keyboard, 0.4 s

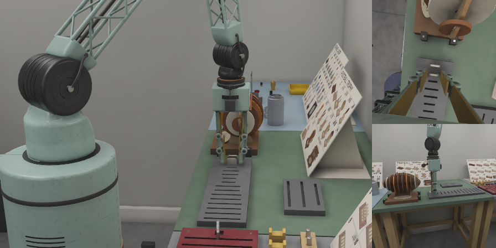R 130 670 1803, 0 100 0, 99 0 -14, 45. Base. Camera 700, -1 29 96, 100 3 0

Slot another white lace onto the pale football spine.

> x45
